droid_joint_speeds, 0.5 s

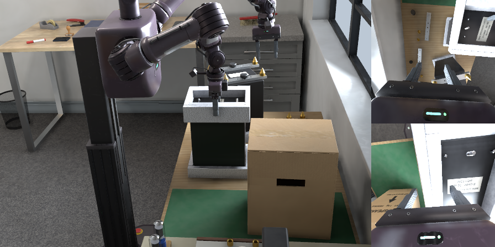R joints 116 5 -114 114 -60 16 21, 351 26 1021, 0 0 -100, 6 100 0, 85. L joints 132 30 -131 85 -71 36 45, 562 217 1163, 5 -5 -100, -100 7 -5, 58. Torso joints 809. Base. Camera 395 -1616 1790, -9 89 -45, 100 7 -7

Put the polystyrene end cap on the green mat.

[0.00, -0.01, 0.00, 0.01, 0.00, -0.02, 0.01, 0.28, 0.00, 0.00, 0.00, 0.00, 0.00, 0.00, 0.00, 0.47, 0.000, 0.000, 0.000, 0.000]
